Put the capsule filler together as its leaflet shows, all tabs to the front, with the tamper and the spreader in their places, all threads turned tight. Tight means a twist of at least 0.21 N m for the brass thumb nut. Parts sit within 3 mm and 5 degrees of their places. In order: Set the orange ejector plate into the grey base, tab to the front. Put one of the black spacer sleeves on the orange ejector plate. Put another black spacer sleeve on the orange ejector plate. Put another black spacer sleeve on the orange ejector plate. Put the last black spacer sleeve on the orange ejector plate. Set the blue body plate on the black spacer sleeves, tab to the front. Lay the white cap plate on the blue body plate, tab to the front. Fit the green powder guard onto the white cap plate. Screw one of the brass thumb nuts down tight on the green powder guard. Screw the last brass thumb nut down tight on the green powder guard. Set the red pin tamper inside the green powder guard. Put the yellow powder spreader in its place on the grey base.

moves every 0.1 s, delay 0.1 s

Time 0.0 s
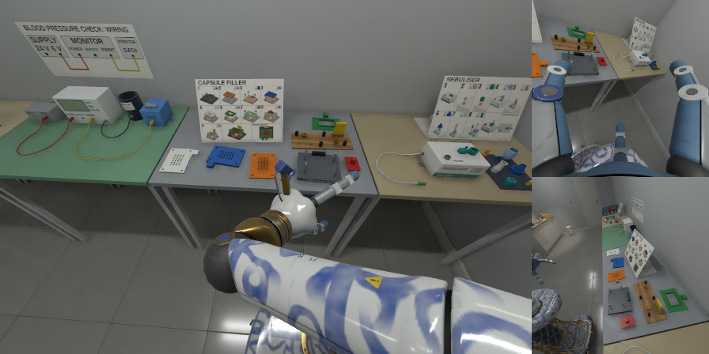C549 R524591319565532569572502431142t500418647i571541647m429541647e546533241 E507549

hold
R500497500
R500490500e500491500
R500481500e500482500
R500476500e500477500
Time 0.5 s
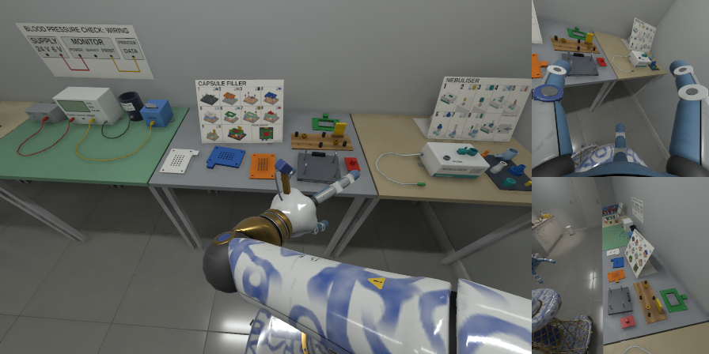C549 R524591319565532569572502431142t500418647i571541647m429541647e546535241 E507549

R500477500e501478499
R500481500e499478501
R500488500e498484502
hold
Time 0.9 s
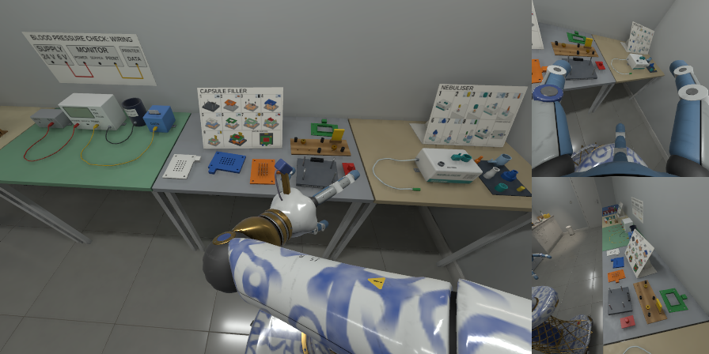C549 R524591319565532569572502431142t500418647i571541647m429541647e546534241 E507549

hold
hold
hold
hold
B502502500
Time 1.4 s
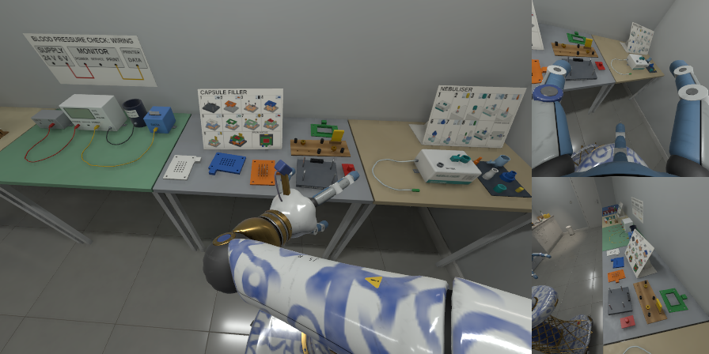C549 R524591319565532569572502431142t500418647i571541647m429541647e546533241 E507549

B507506501
R500500501 B513513501
B520520502
B527527503
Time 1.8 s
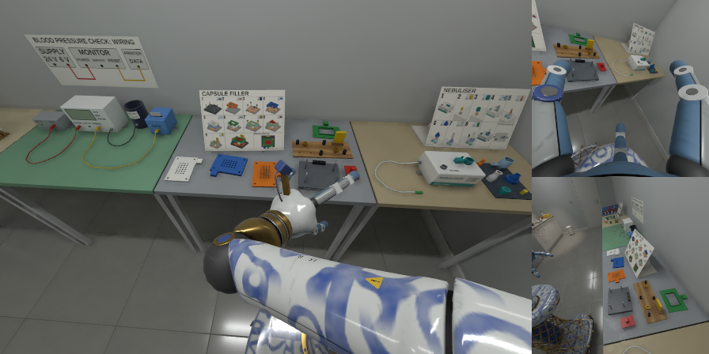C549 R524591320565532569572502431142t500418647i571541647m429541647e546533240 E507549

B533532504
B538537504
B543542504
B546546505
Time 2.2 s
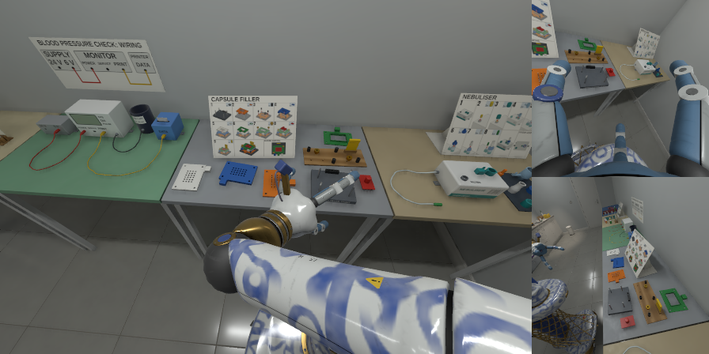C549 R524591320565532569572502431142t500418647i571541647m429541647e548533239 E507549

B548548505
B551550505
B552550505
B552551505
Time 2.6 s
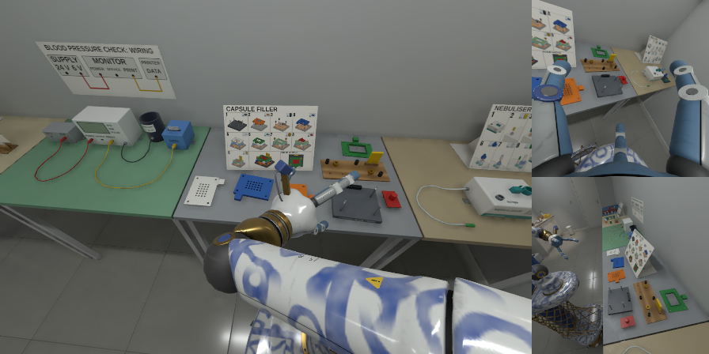C549 R524591320565532569572502431142t500418647i571541647m429541647e548533238 E507549

B550549505
B549548505
B545545505
B542542505
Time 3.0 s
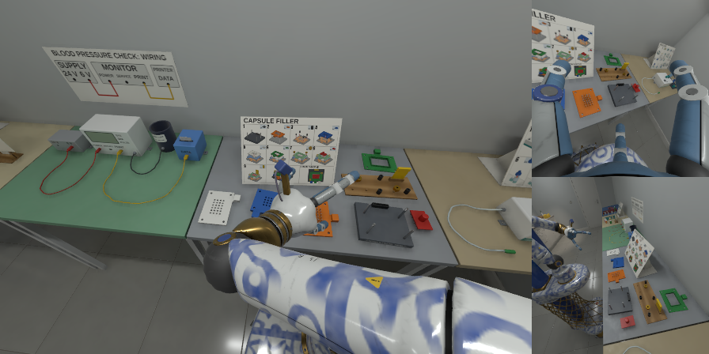C549 R524591319565532569572502431142t500418647i571541647m429541647e548533238 E507549

B536536504
B532531503
B525525502
B519519502
